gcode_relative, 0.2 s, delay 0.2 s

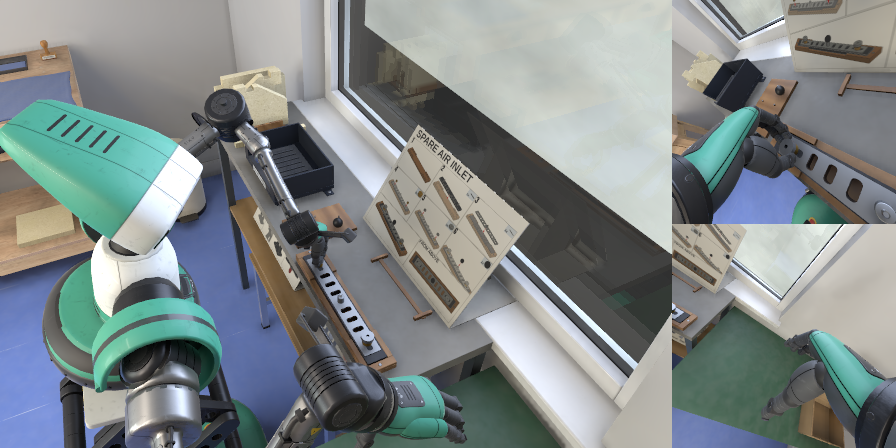R 329 -498 332, 0 0 -100, 100 0 0, 96, tips 15 -12 123, 21 106 124, 4 106 125, -13 107 122, -28 104 102. L 438 90 54, 1 1 -100, -53 -85 -1, 20, tips 16 -30 124, 24 -65 125, 6 -66 125, -10 -41 64, -21 -39 58. Base. Camera 123 -771 981, 29 69 -67, 92 -39 0

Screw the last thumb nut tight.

T2 G91 G1 X-0.3 Y0.4 Z-0.8 A0.0 B0.2 C-23.7 S5.3
T2 M100 (ring) 0.1 0.1 -1.3
T2 M100 (little) -0.2 0.0 -0.9
